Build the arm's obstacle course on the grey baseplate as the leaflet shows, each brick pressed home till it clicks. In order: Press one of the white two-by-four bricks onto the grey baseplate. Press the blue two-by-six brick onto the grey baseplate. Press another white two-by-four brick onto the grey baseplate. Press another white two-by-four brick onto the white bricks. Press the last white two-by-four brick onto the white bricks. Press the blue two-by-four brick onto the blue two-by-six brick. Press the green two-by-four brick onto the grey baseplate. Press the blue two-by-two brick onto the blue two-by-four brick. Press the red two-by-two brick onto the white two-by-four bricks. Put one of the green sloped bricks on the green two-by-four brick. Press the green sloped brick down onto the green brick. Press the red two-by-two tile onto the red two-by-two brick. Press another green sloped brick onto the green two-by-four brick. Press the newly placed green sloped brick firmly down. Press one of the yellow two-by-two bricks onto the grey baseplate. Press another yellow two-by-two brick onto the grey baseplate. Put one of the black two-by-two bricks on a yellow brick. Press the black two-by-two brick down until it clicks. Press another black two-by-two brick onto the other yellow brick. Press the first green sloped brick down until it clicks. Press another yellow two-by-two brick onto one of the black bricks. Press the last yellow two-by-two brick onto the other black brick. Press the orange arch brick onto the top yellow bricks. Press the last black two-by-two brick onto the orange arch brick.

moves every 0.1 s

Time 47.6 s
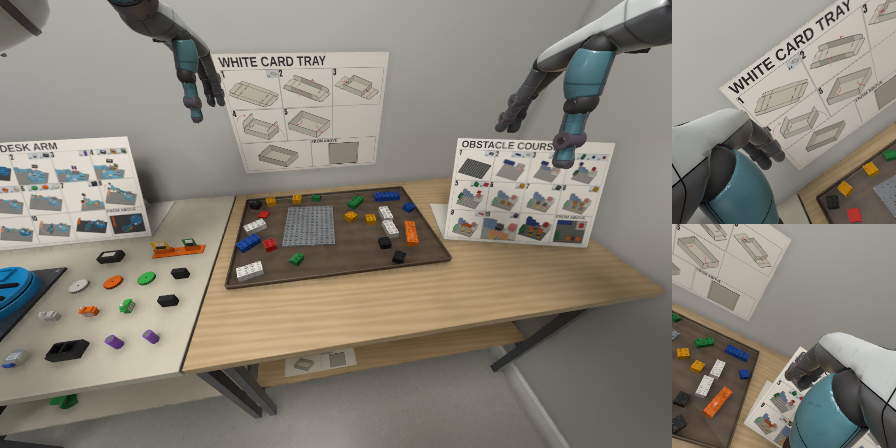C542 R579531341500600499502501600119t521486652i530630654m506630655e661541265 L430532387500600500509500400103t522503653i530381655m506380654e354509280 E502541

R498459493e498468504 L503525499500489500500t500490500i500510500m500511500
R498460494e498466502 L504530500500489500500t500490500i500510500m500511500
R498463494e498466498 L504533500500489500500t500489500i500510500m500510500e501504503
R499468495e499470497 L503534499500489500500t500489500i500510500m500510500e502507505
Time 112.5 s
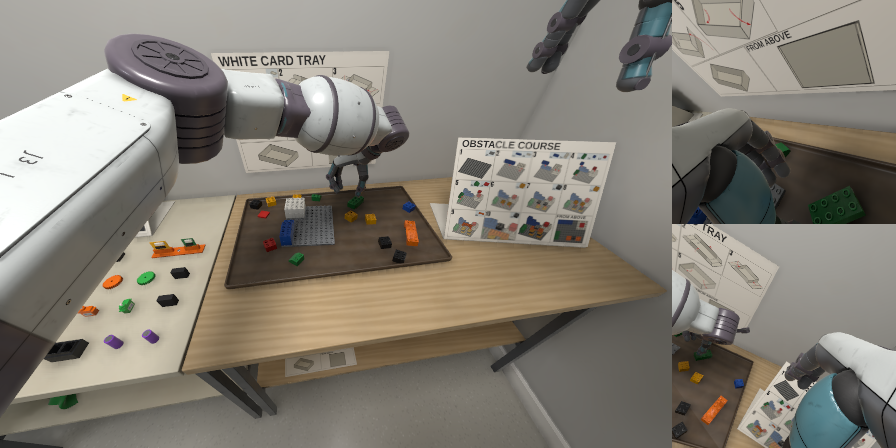C542 R578509337500600499502501600119t521486652i530630654m506630655e659520265 L514604415500600499585500447052t521479653i529406654m506405655e449518330 E502541

L527516522502509499500
L515518513502506500500
L507518505
L501511502501501499500
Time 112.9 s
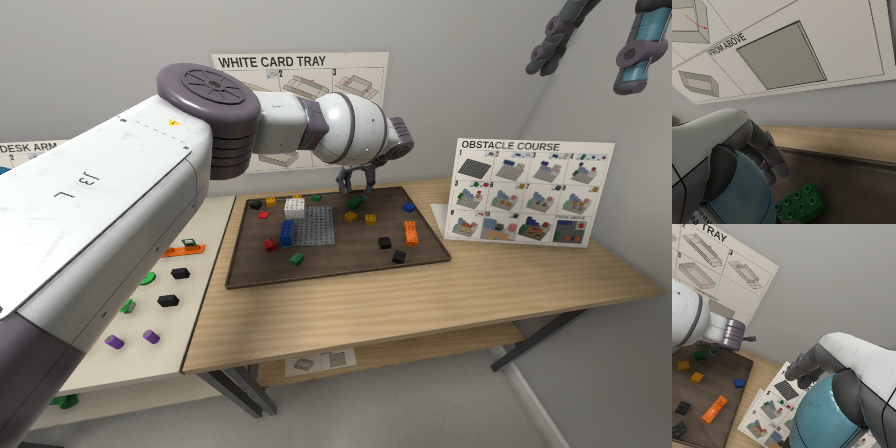C542 R578509337500600499502501600119t521486652i530630654m506630655e659521264 L520612420499600499580500441052t521479653i529406654m506405655e458525330 E502541

L500504501
hold
hold
L501506500t500498500i500501500m500502500
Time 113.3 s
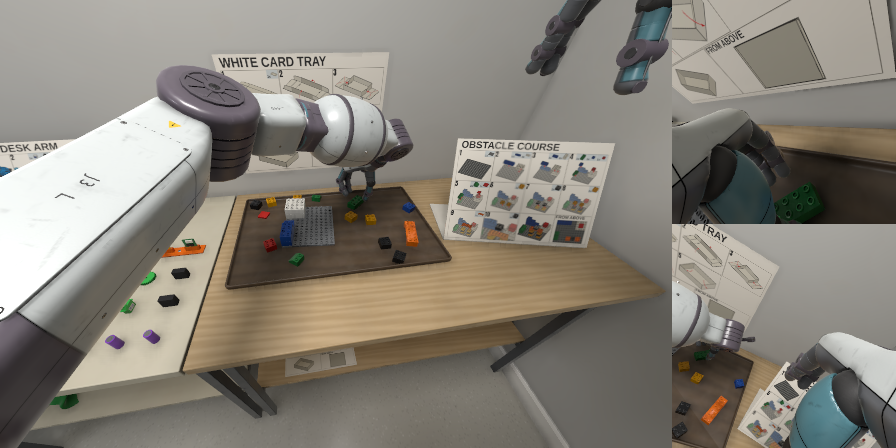C542 R578509337500600499502501600119t521486652i530630654m506630655e659521264 L520612420500600500580500440052t521479653i529406654m506405655e458525331 E502541

L501513501t500495500i500504500m500505500
L500515501t500495500m500505500
L500512500t500496500i500504500m500505500
L500507499t500496500i500504500m500505500
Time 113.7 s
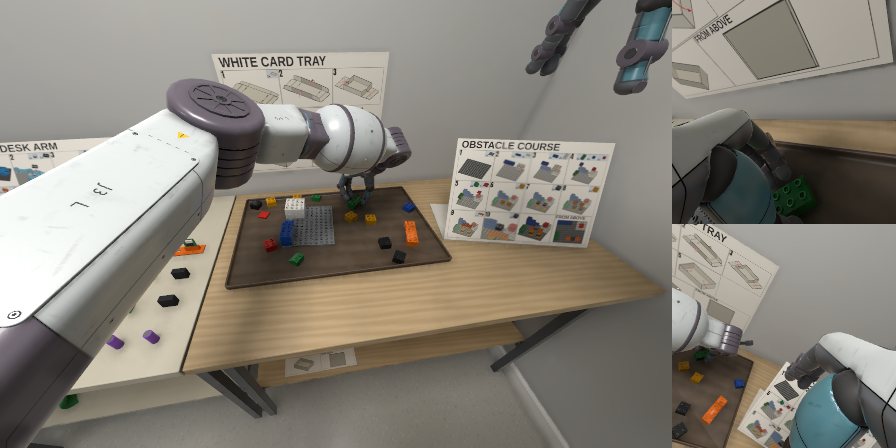C542 R578509337500600499502501600119t521486652i530630654m506630655e659521264 L520617420500600500580500440042t521473653i529411654m506412655e459529331 E502541

Li500504500m500505500
L500500500t500496500i500504500m500505500
Lt500496500i500504500m500505500
Lt500496500i500504500m500505500
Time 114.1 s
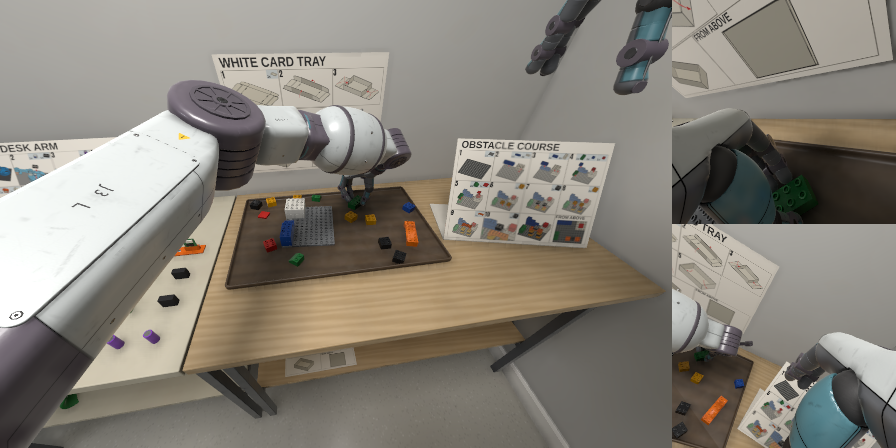C542 R578509337500600499502501600119t521486652i530630654m506630655e659521264 L520618420500600500580500440032t522469653i529416654m506418655e459529331 E502541

Lt500496500i500504500m500505500
Lt500501500i501504500m500501500
L500499500i501504500
L500492500t500494499i500502500m500503499e499493499
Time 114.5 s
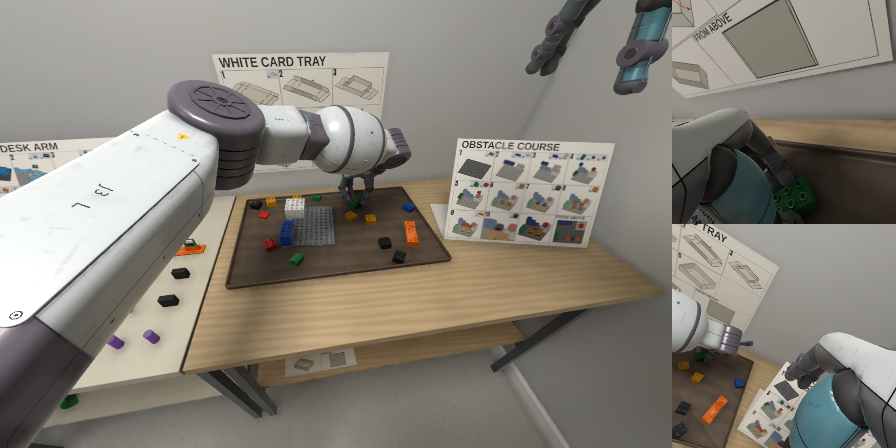C542 R578509337500600499502501600119t521486652i530630654m506630655e659521264 L520617420500600500580500440030t522470653i530420655m506420655e459529331 E502541

L499483498500501500500t501482496i499507498m500506498e495486499
L493476490500505500500t502473493i499512496m500509497e479477499
L487476480500509500500t502472492i500515495m500510496e465470499
L481480472500514500500i500516495m500511496
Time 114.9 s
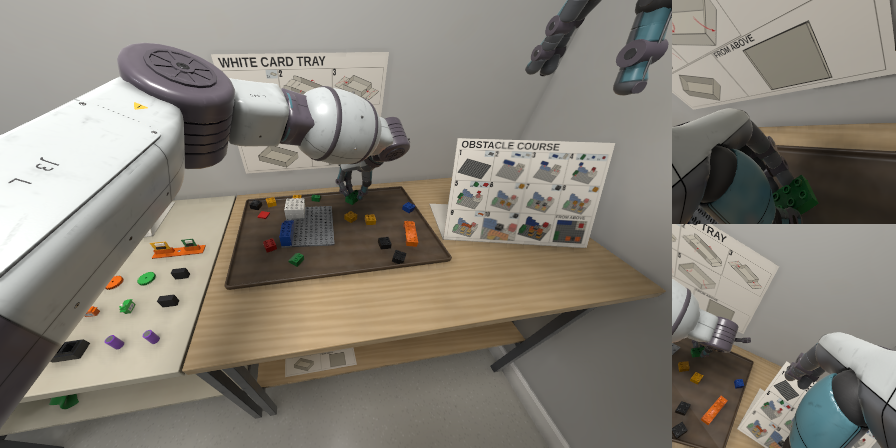C542 R578509337500600499502501600119t521486652i530630654m506630655e659520264 L517608415500600501574501433026t522466653i530420654m506420655e450520330 E502541

L478489466499517500500
L475495464499518500500
L476500464499518500500e447482489
L476501464499519500500e450483487
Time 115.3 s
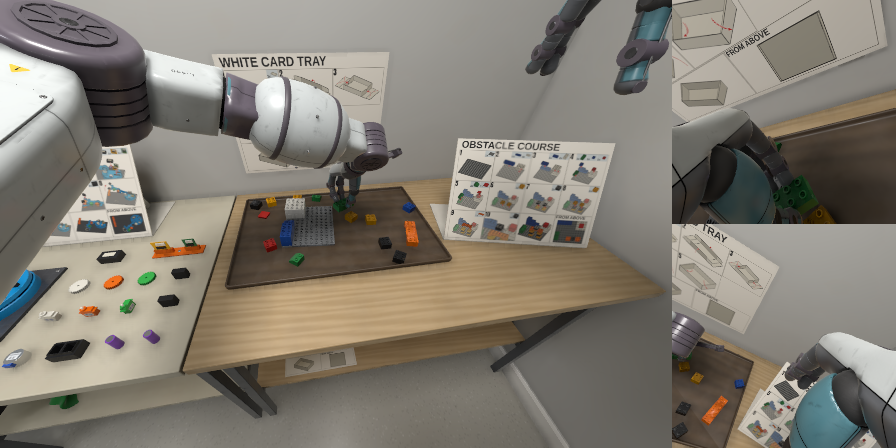C542 R578509337500600499502501600119t521486652i530630654m506630655e660521264 L507606400499600501554501416025t522466653i530420654m505421655e428511327 E502541

L477500463499519500500e450486485
L476501462499518499500e451492484
L476501463499518499500e452493482
L476503463498518500500e454495481
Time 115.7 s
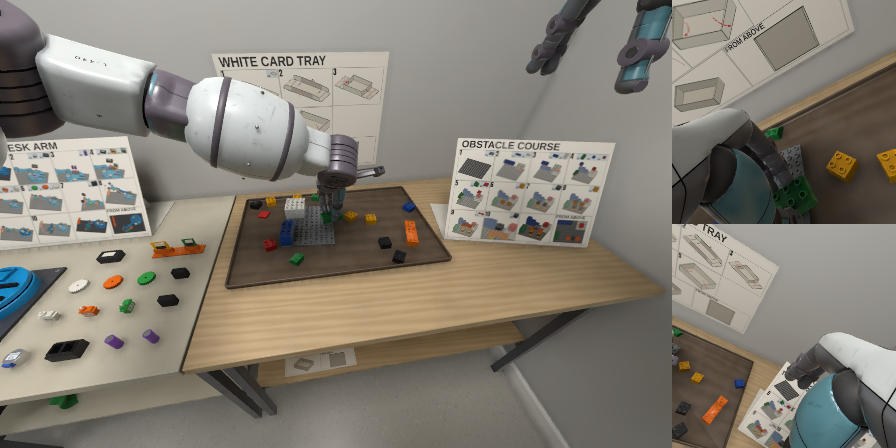C542 R578509337500600499502501600119t521486652i530630654m506630655e660521264 L497606384500600501529501404025t522466653i530420654m505421655e408505320 E502541

L478503465499518500500e456496480
L480508469499516500500e463503483
L484512476499512500500e472505487
L490515486499507500500
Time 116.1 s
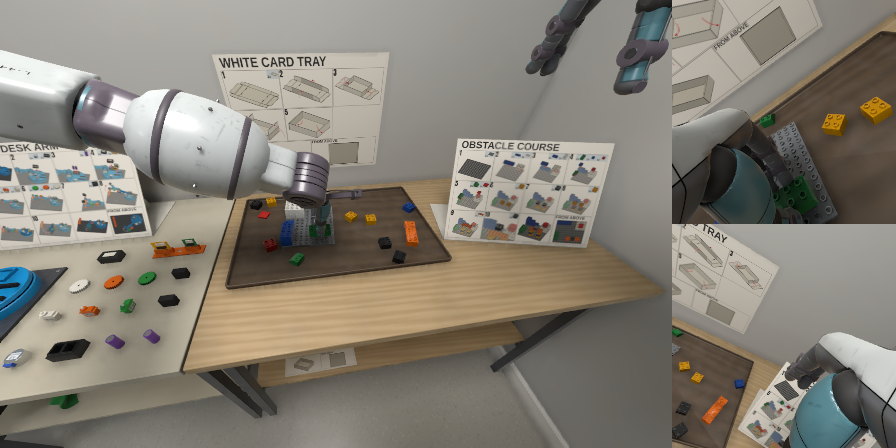C542 R578509337500600499502501600119t521486652i530630654m506630655e660521265 L489610372500600501508501400025t522466653i530420654m505421655e392506313 E502541

L496516494499504500500
L499510499
L500504500499500499500
hold
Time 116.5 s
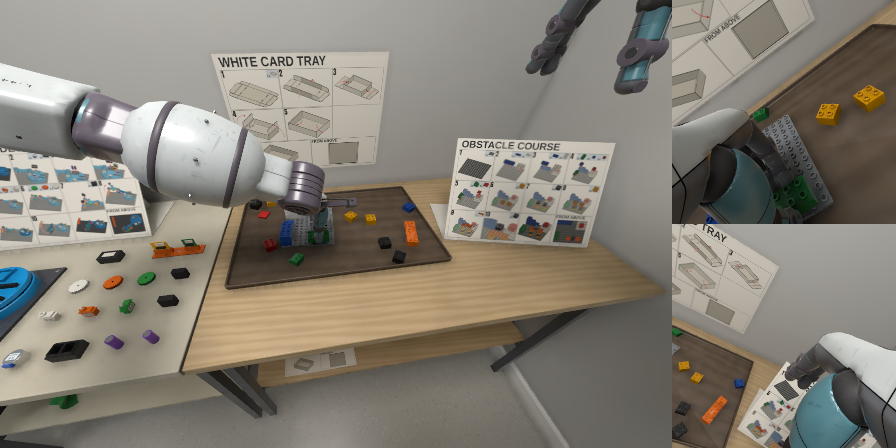C542 R578509337500600499502501600119t521486652i530630654m506630655e659520264 L489613371500600500506500400025t522466653i530420654m505421655e390508312 E502541

hold
L500501501499502500500
L500503501498504499500
L499504501
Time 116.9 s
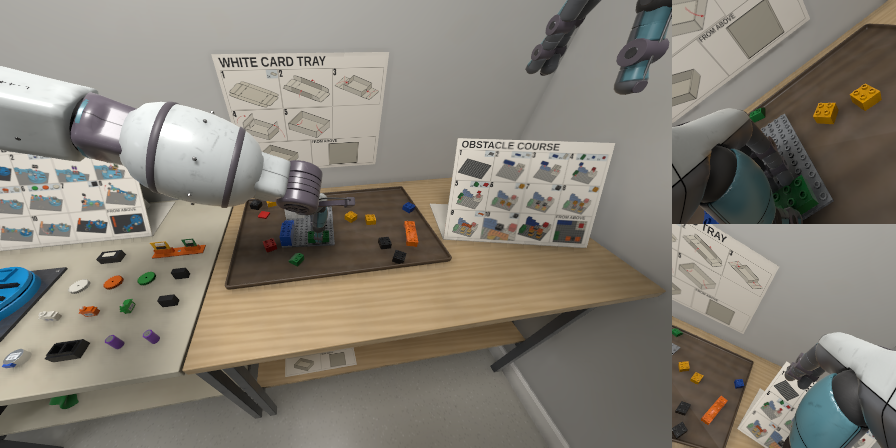C542 R578509337500600499502501600119t521486652i530630654m506630655e659521264 L489614371501600498503498400025t522466653i530420654m505421655e389509312 E502541

L499505500499502499500
L499504500
L499502500500500500500
L499501499
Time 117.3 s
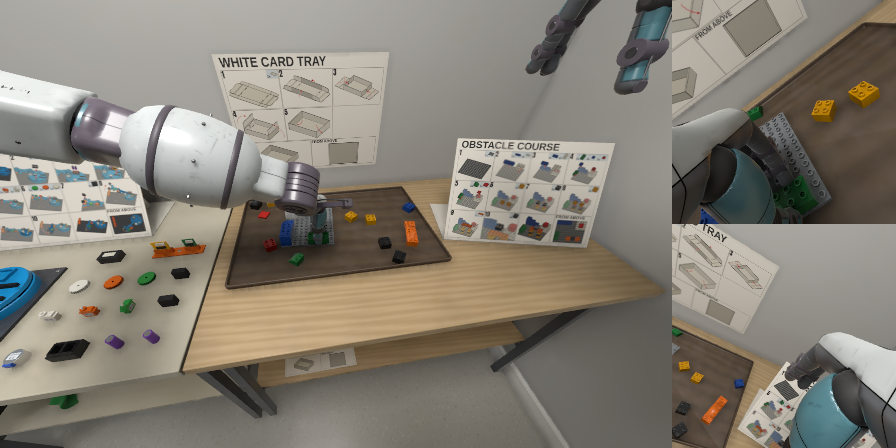C542 R578509337500600499502501600119t521486652i530630654m506630655e659521265 L488615371501600498502498400025t522466653i530420654m505421655e388510312 E502541

L500501498
L501501499
L502501499
L502502501e505498502
